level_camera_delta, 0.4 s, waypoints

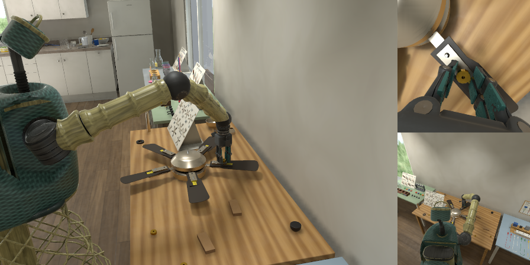R 102 848 1648, 0 100 -1, 91 0 42, 35. Base. Camera 1708, -2 39 92, 100 4 0

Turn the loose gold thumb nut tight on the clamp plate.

R500500500500417501479 B500500500
